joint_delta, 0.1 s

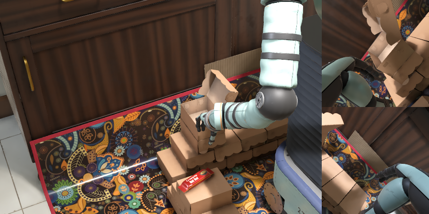R joints 36 24 -73 118 116 115 -136, 338 -21 414, 0 0 -100, 100 0 0, 81, tips 13 -10 103, 18 89 104, 3 90 105. L joints -8 20 -2 91 4 -11 16, 326 349 272, 11 9 -99, -99 4 -11, 50, tips 13 -8 104, 18 -70 105, 4 -71 105. Torso joints 11. Camera -778 946 1397, 72 -29 -62, -41 -91 -5

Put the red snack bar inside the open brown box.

R501499500501500501499500 L471467550504497436512501t500500500i500500500m500500500
